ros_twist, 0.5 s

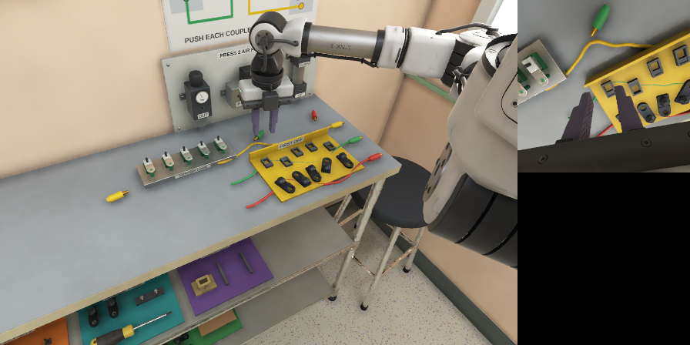R 729 37 98, 0 0 -100, -6 -100 0, 30. Base. Camera 134 255 561, 68 -24 -69, -30 -95 3

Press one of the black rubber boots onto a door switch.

twist: {linear: {x: -0.123, y: -0.234, z: -0.052}, angular: {x: 0.00, y: 0.00, z: -0.78}}
gripper: {position: 0.030}
cmd_vel: {linear: {x: 0.000, y: 0.000}, angular: {z: 0.000}}
